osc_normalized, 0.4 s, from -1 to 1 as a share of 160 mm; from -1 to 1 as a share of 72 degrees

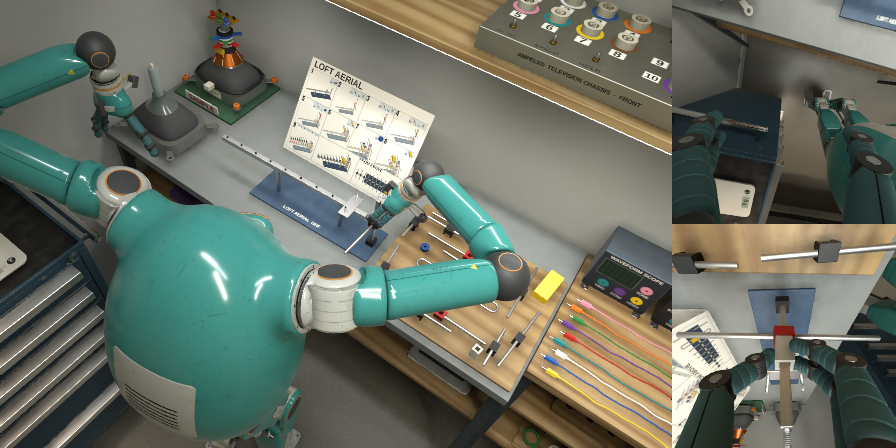R 444 -184 137, 5 43 -90, -99 12 1, 13, tips 0 -16 144, 12 14 144, -12 15 146. L 214 377 333, 0 0 -100, 0 -100 0, 126, tips 0 75 145, 12 -74 147, -12 -74 147. Base. Camera -404 -403 1186, 58 23 -78, 43 -90 6

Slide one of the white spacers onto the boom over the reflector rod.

[-0.004, -0.001, -0.347, 0.005, -0.001, 0.002, 1.00, 0.000, -0.013, 0.009, 0.000, 0.015, 0.011, 0.000, 0.007, 0.003, 0.000, 0.000, 0.000, 0.000, 0.000, 0.000, -1.00, 0.000, 0.000, 0.000, 0.000, 0.000, 0.000, 0.000, 0.000, 0.000, 0.000, 0.000, 0.000]
